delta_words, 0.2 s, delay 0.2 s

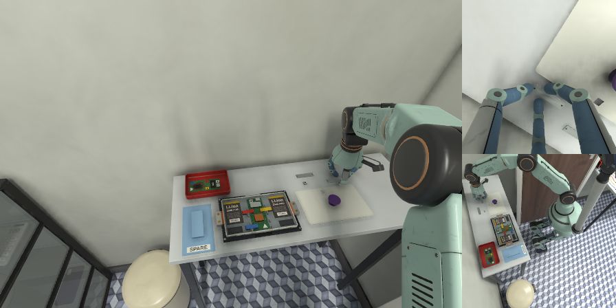R 393 574 495, 17 98 3, -97 17 -18, 22, tips 0 -19 146, 17 9 146, -17 9 146. Base. Camera 1390, 0 68 73, 100 0 0

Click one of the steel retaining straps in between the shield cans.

R down 2 tipaway 0 close 14t500509500i494497501m507497501 B500500500
